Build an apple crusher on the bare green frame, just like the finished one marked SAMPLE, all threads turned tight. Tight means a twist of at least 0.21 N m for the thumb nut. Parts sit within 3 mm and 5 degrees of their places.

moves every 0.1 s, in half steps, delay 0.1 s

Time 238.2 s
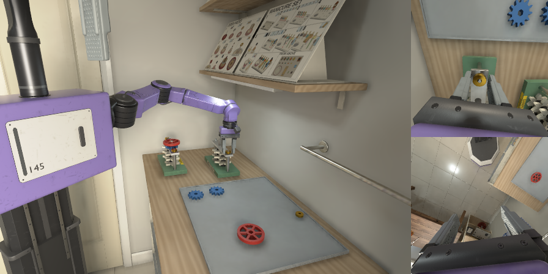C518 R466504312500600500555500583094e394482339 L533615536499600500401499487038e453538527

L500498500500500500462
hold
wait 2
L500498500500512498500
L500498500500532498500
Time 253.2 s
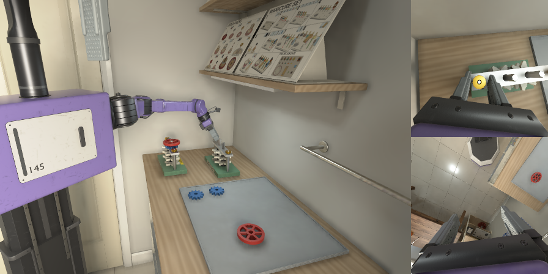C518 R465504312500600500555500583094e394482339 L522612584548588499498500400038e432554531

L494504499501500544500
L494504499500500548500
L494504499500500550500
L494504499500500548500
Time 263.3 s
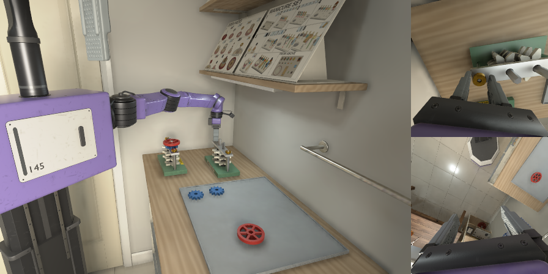C518 R466504312500600500555500583094e394482340 L520614584500600500514500401039e462547524

L498500500500352500500
Re500502500 L500500498500352500500e500496500
L500500500500352500500
L500500500500352500500
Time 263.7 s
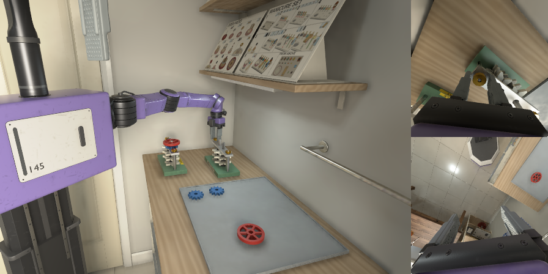C518 R466504312500600500555500583094e394482340 L520614584500600500583500444039e462547524

L500498500500352500500
L500498498500352500500
L500498500500352502500
L500500498500352500500
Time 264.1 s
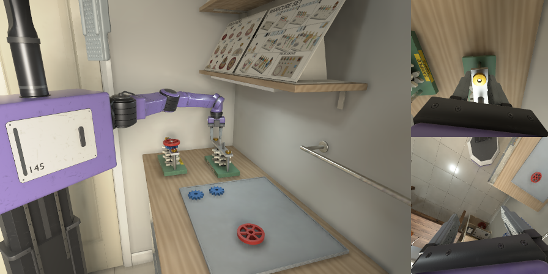C518 R466504312500600500555500583094e394482339 L520613584500600500597500524039e462548525

L500500500500352500500
L500500500500358500500
L500500500500398500500
L498500500500442500500
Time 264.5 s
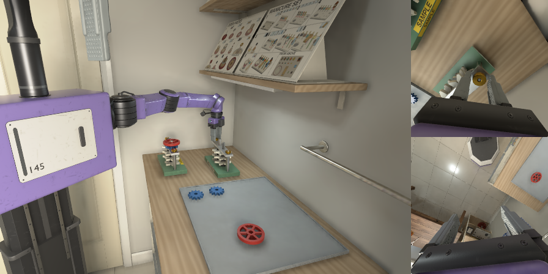C518 R466504312500600500555500583094e394482339 L520614584500600500551500586039e462548524

hold
L500498498500496500485
L500498500
hold
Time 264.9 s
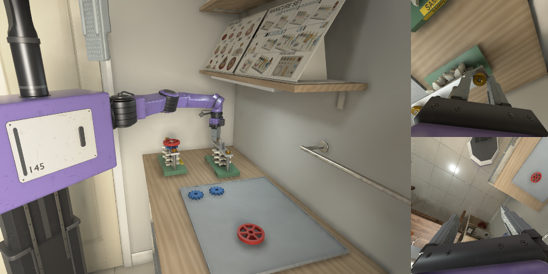C518 R466504312500600500555500583094e394482339 L520614584500600500544500590029e461548525

hold
hold
L500500500500500500494
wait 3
L500500500500546500500
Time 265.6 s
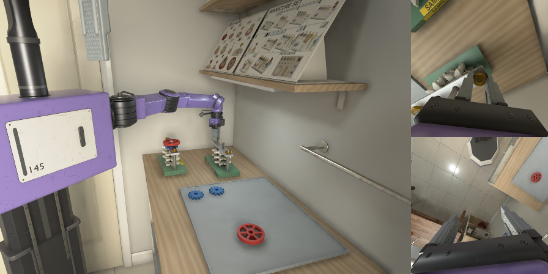C518 R465504312500600500555500583094e394482339 L520614584500600500544500590029e462548524

L500500500500594500500e500492500
L500500500500632500500
L500500500500644500500
L500500500500648500500
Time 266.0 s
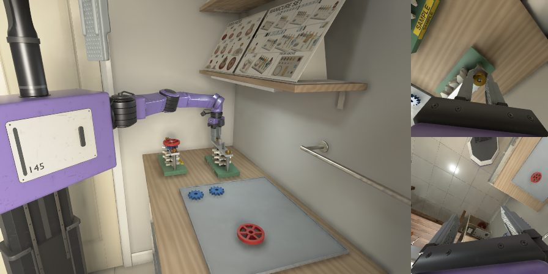C518 R465504312500600500555500583094e394482340 L520614584500600500581500559029e462547524

L500500500500648500500
L500500500500648500500
L500500500500648500500
L500500500500648500500
